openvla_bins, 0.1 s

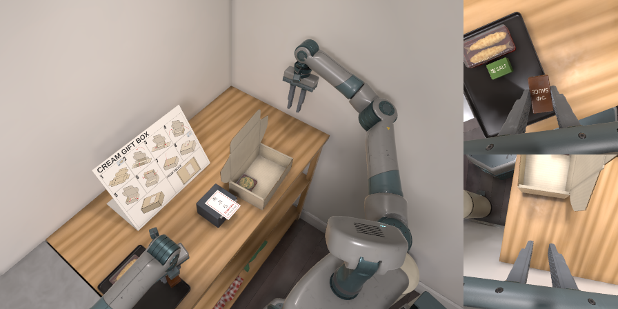R 262 -199 1407, -4 67 74, -83 -43 35, 30. L -205 399 1116, -9 54 84, 78 -48 39, 39. Base. Camera 1182, 0 -63 -77

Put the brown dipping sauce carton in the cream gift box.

128 128 129 128 128 128 60 140 115 133 128 126 125 75 128 128 128
